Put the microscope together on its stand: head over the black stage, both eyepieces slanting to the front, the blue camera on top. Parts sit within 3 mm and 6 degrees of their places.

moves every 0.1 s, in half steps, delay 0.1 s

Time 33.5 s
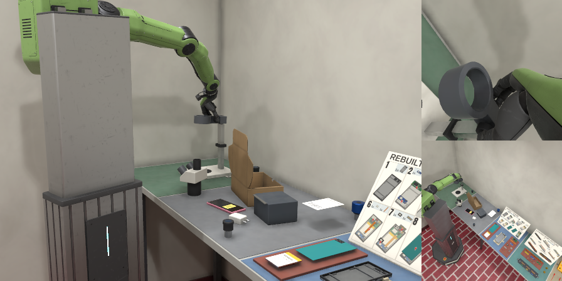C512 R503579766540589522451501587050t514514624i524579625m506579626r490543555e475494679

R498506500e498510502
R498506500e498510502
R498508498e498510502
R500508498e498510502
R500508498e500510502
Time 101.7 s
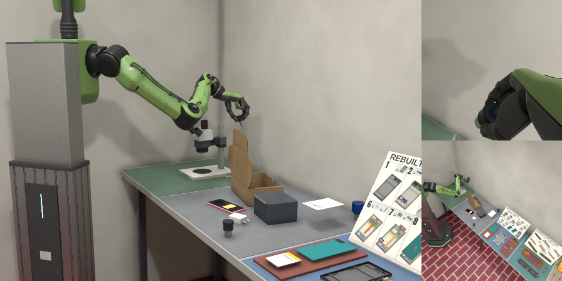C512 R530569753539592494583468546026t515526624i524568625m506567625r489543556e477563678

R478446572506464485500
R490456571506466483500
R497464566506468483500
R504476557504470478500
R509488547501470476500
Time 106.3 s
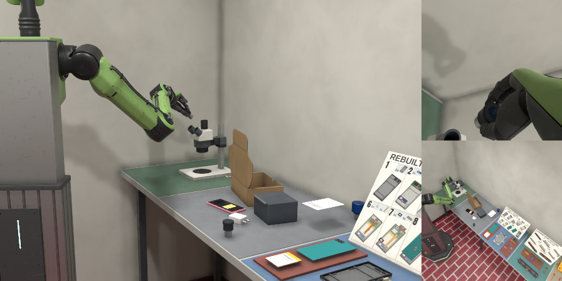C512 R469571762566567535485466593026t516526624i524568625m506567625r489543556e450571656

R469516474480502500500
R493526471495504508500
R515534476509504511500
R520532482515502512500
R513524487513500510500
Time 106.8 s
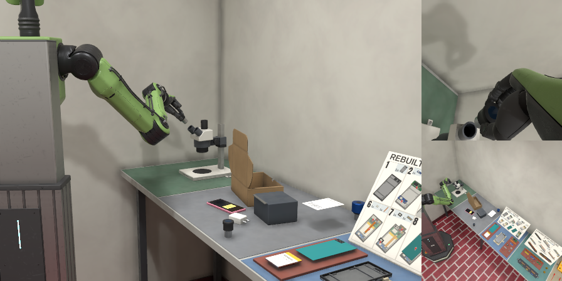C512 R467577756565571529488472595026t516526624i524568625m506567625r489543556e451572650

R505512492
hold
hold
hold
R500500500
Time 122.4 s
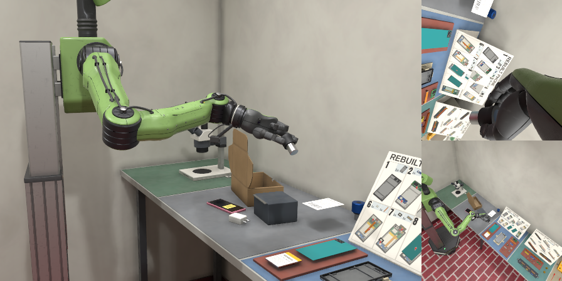C512 R551561539557519420575526560026t515525624i524566626m506567625r490543556e446549521

B500500502
B500500506
B500500513
B500500520
R502500504 B500500527
B500500534
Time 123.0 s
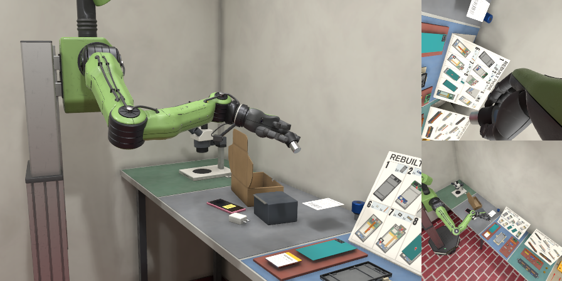C512 R555561548562518423572526564026t515525624i524566626m506567625r490543556e452549525

B500500540
B500500546
B500500552
R500498502 B500500558
R500498504 B500500563
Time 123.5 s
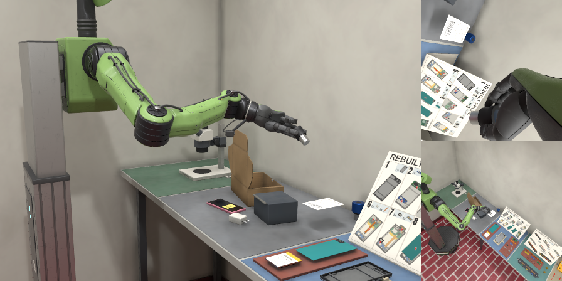C512 R566561578574519435560526576026t515525624i524566626m506567625r490543556e468550538

B500500568
B500500572
B500500576
R500500502500498500500 B500500579
B500500582
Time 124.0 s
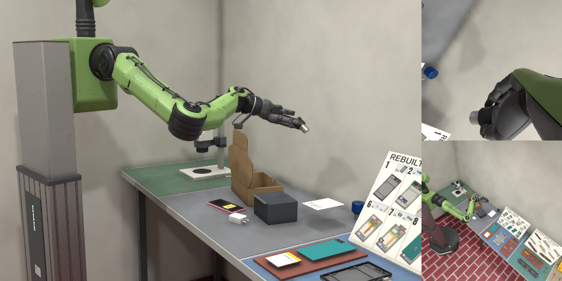C512 R573561632590518460535526590026t515525624i524566626m506567625r490543556e488550562

B500500585
B500500587
B500500589
B500500590
B500500589
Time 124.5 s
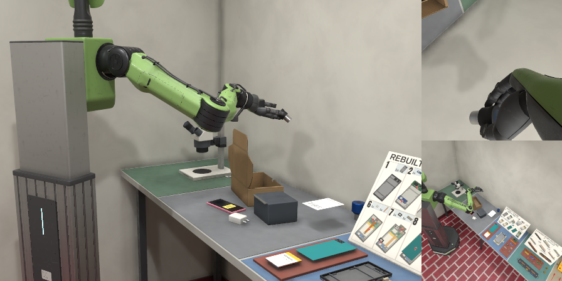C512 R564561684597518486509526596026t515525624i524566626m506567625r490543556e503550596

B500500589
B500500589
B500500588
B500500586
B500500583
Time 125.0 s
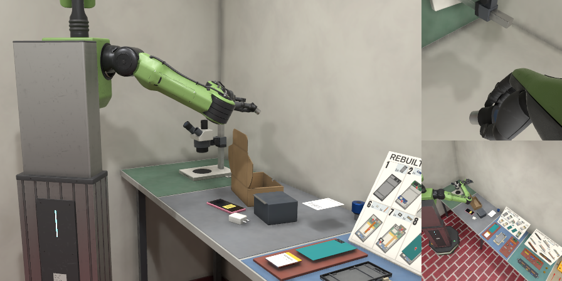C512 R537561736597518517478526594026t515525624i524566626m506567625r490543556e507550634

B500500580
B500500577
B500500572
B500500568
B500500563
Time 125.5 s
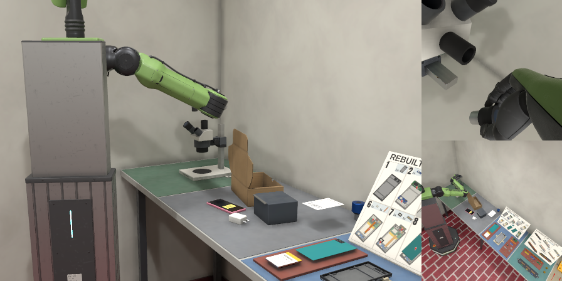C512 R502561772589518542454526585026t515525624i524566626m506567625r490543556e500550666

B500500559
R500500498 B500500553
B500500547
B500500540
R500498498 B500500534
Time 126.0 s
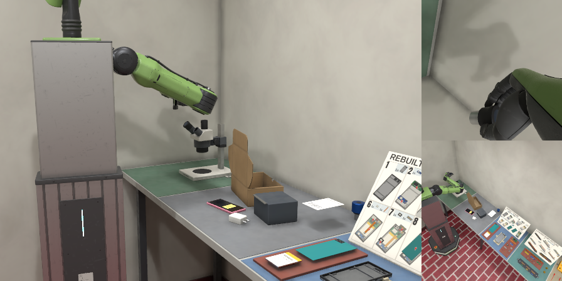C512 R472561792579518559438526574026t515525624i524566626m506567625r490543556e491550686

B500500528
B500500521
R502500498 B500500513
B500500506
R502498498 B496500503
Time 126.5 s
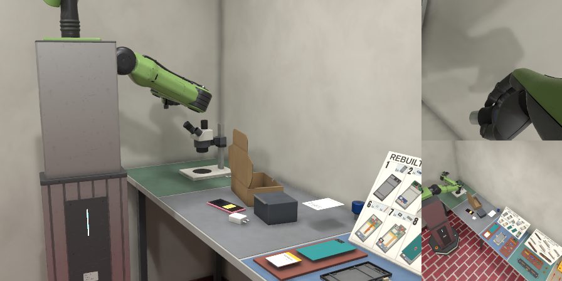C512 R463561796575518563434526571026t515525624i524566626m506567625r490543556e488548693

B487500506
B474500510
R501496494500502500500 B461500515
B451499519
R501496494500500500500 B443499524
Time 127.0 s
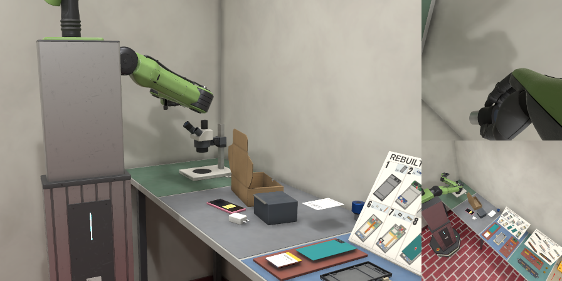C512 R462561786573519566432526569026t515525624i524566626m506567625r490543556e490549684

B436498526
B432498527
B432498527
B433498525
B437499525
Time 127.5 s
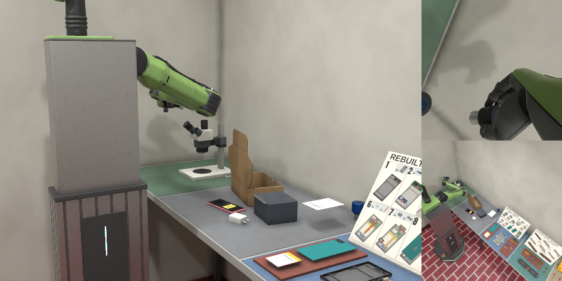C512 R460561761566518573426526562026t515525624i524566626m506567625r490543556e499549663

B444499522
B453499519
Ri499487496m499489496 B463499515
R498502504 B475500509
B489500504
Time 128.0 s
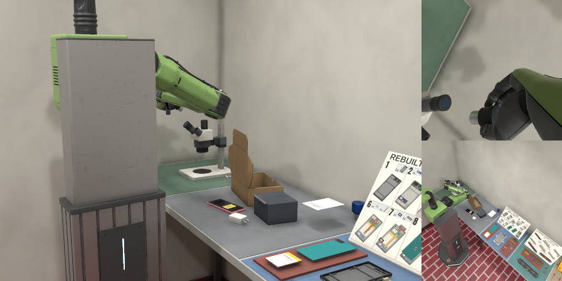C512 R461561745562518577422526557026t515525624i525566626m506567625r490543556e505549649

hold
hold
hold
hold
hold
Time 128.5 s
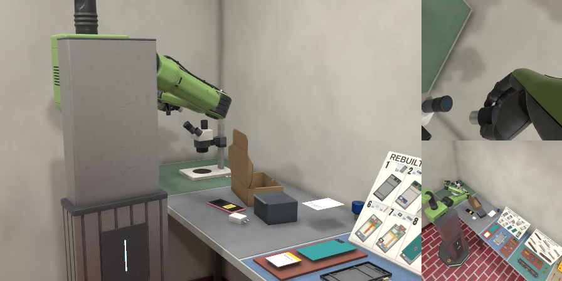C512 R461561745561518577422526556026t515525624i525566626m506567625r490543556e506549649

hold
hold
hold
hold
hold
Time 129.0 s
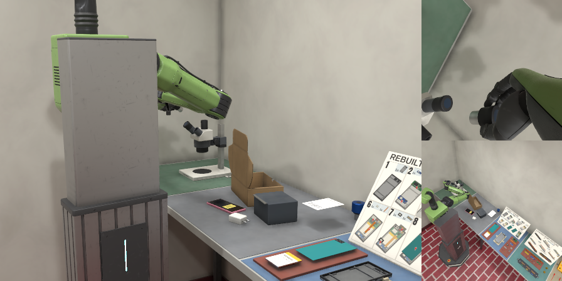C512 R461561745561518577422526556026t515525624i525566626m506567625r490543556e506549649

R510514499496504502500
R520530498494510501500
R535548496490514501500
R541558493488518503500
R541560491488518503500
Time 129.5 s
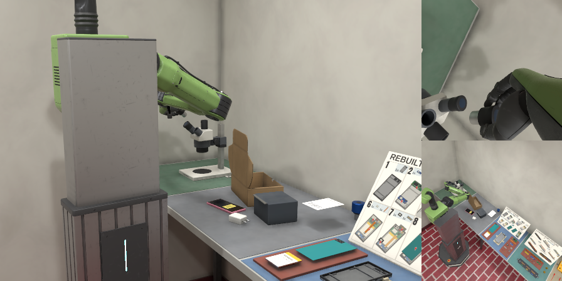C512 R467570744568524569427529562026t515525624i525566626m506567625r490543556e506551647

R535552490488516503500
R529540491492512501500
R521530492494510501500
R511514495496506500500
hold
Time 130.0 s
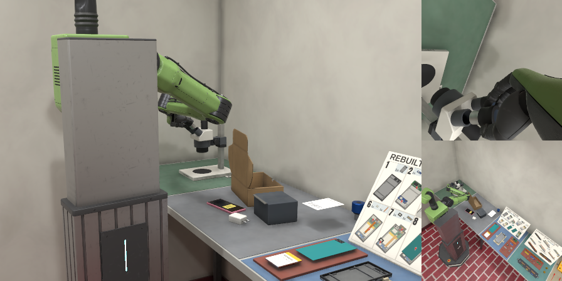C512 R475580741574530560433533567026t515525624i525566626m506567625r490543556e505554645

hold
hold
R500500500
R502502500
R504506500
R506508503500498500500
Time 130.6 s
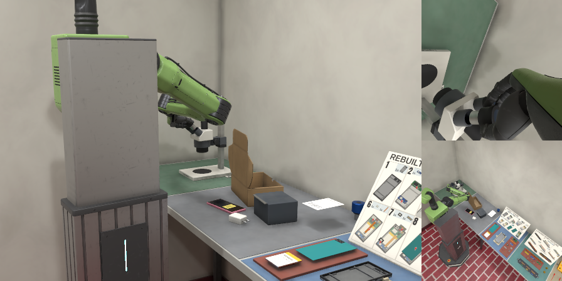C512 R475580742574530560433533567026t515525624i525566626m506567625r490543556e505554645

R506508503
R506506505
R508506503
R508508503
R508508503
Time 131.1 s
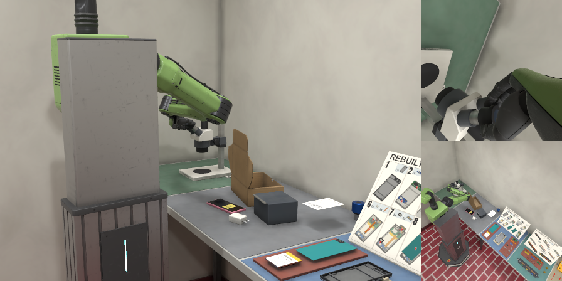C512 R477582743574530561432533566026t515525624i525566626m506567625r490543556e506553645

R506508503t503523493
R506508503498498498500
R506508505
R508508505
R508506503
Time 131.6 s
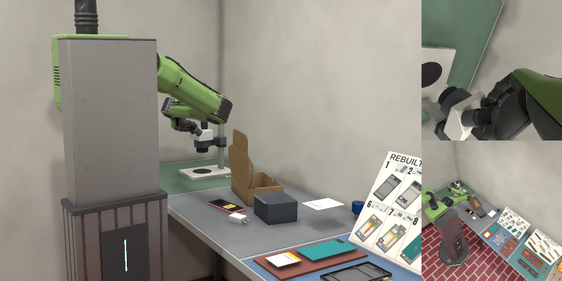C512 R479585744574530561432534565026t515525624i525566626m506567625r490543556e506553644

R508506503
R506506503
R504506502
hold
R502502500
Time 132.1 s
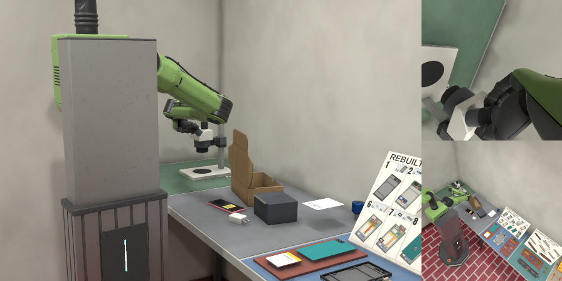C512 R480586744573530561432534565026t515525624i525566626m506566625r490543556e506553644

hold
R502502502
hold
hold
R500500500
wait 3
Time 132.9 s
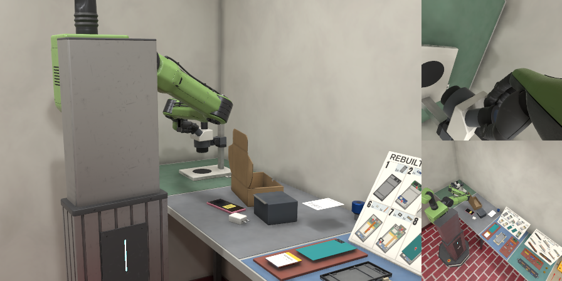C512 R480586744573530561432534565026t515525624i525566626m506566625r490543556e506553644

hold
R500500500
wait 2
Rt502516496i498491498m500493498
Rt501505499i499497499m500498499
Rt500499500i500501500m500501500
Rt500498500i500502500m500502500
Rt500497500i500503500m500503500
Rt500496500i500505500m500504500
Rt500490500i500513500m500511500r500498505
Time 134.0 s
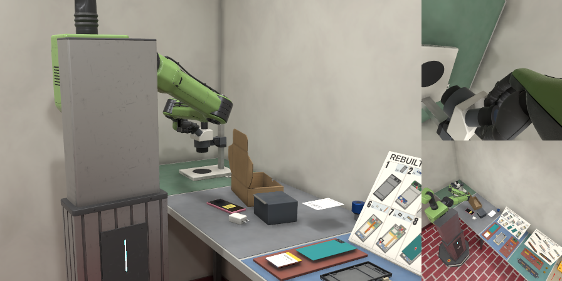C512 R480586744574530561432534565034t516521624i525570626m506570625r490543556e506553644

Rt500492500i499511500r500497506
Ri499507500r500498508
Rt500499500
Rr500500504
hold
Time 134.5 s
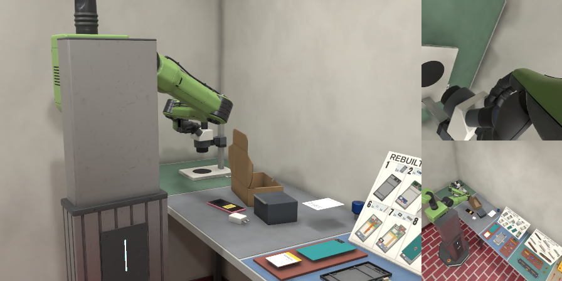C512 R480586744573530561432534565051t515514624i524580626m506580625r490540565e506553644

R498498500
R494494497
R487488492
R477476487502502500500
R470464484
R467450486504502498500
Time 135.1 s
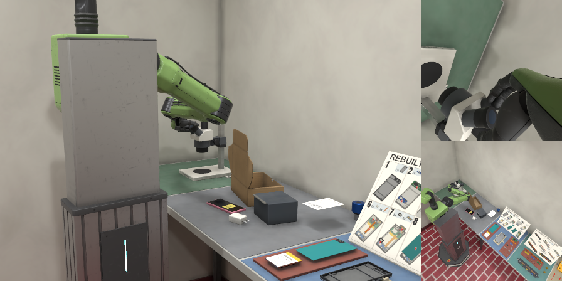C512 R477582743574530561433533566051t515514624i524580626m506580625r490540566e506553645

R469436488506504497500
R477420493509508495500
R486410498509508493500
R496412500509508493500
R500424498509508495500
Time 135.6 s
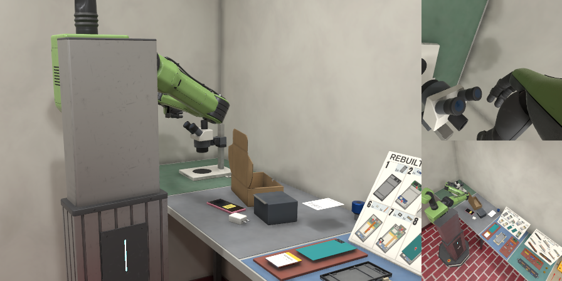C512 R471564741578523559437532571051t515514624i524580626m506580625r490540566e503552650

R502440496507506495500
R502456496504504496500
R502476498
hold
hold
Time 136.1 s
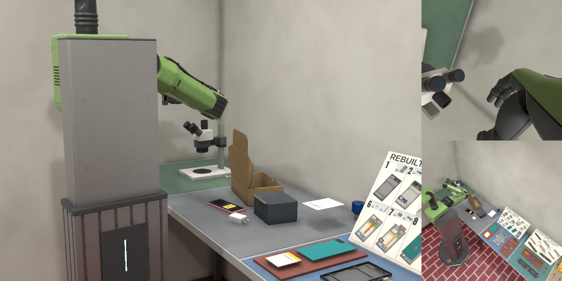C512 R471552740580518556441531575051t515514624i524580626m506580625r490540566e502550653

R502500498500500500500
hold
hold
B499500499
B493500495
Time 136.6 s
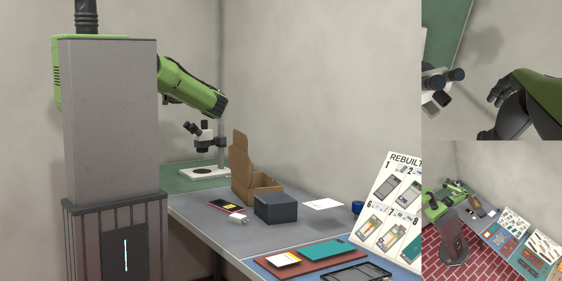C512 R471552740581518556441531575051t515514624i524580626m506580625r490540566e502549652

B482500487
B470501478
B458501470
R507496493 B448502464
R502498496500500500500 B440502459
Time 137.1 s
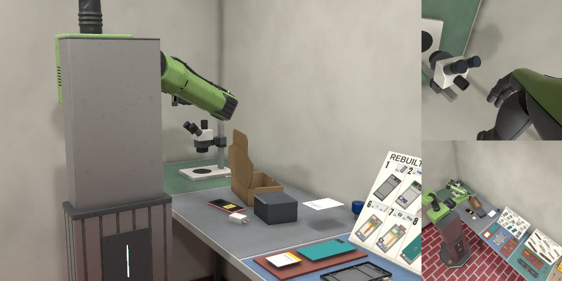C512 R491552725584518551446531579051t515514624i524580626m506580625r490540566e518549631

R502498496 B435503454
B432503452
B432503451
B434503453
R496498502500500500500 B438503455
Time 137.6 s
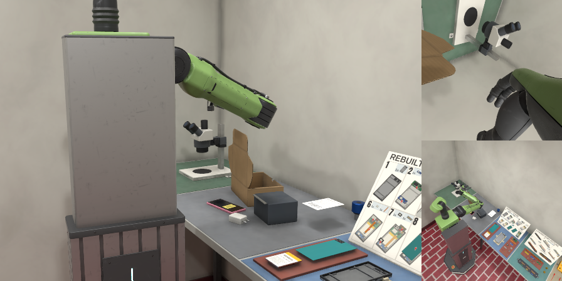C512 R534552680592518535461531587051t515514624i524580626m506580625r490540566e545549583

B443502460
B452502468
B463501475
B475501483
R495502508 B488500492
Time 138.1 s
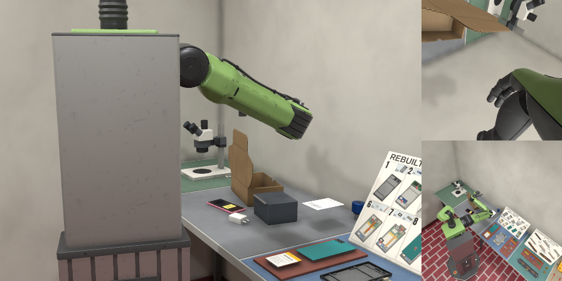C512 R560552643595518524471530591051t515514624i524580626m506580625r490540566e558549550

hold
hold
hold
hold
hold
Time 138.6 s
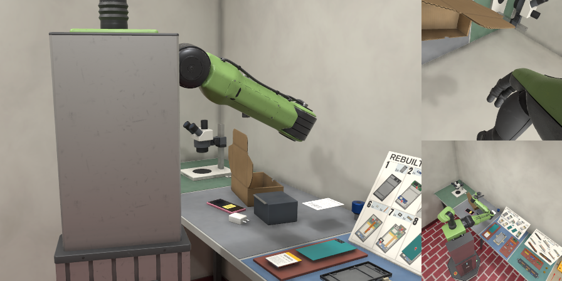C512 R561552642596518523472531591051t515514624i524580626m506580625r490540566e558549549

hold
hold
R515518506501504506500t500498500i500501500m500502500
R533536510505510511500t500495500i499504500m500505500
R553558512506516517500
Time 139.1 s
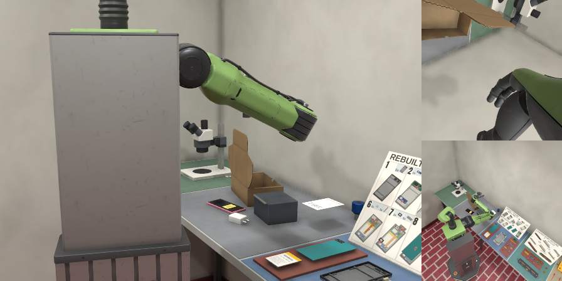C512 R565555642596522520474528592054t515512624i524581626m506582625r490540566e558550548

R565572513508518521500
R572580508509520523500
R572580502510522521500
R573578494510522521500
R572578488510522519500
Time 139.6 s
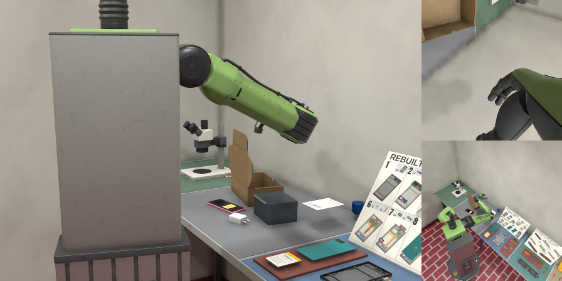C512 R581574643593537506486518597060t515509624i523584626m506585625r490540566e558551546

R572576482510522519500
R573576478510522517500
R572574472512522517500
R573572464512522515500
R573568458510522515500
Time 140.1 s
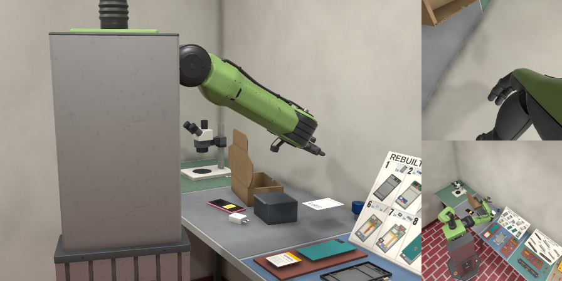C512 R600594637585552492504508600060t515509624i523584626m506585625r490540566e558553544

R572566454511522513500
R570564448511522513500
R567560445513522513500
R561552444511520511500
R552542450509518509500
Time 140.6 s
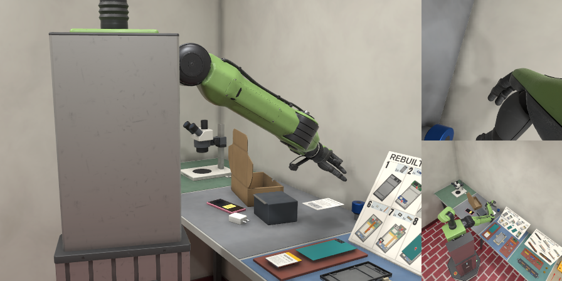C512 R617611623576563482523500597060t515509624i523584626m506585625r490540566e558554541

R539532458507514507500
R528522469506512505500
R516512482
hold
hold
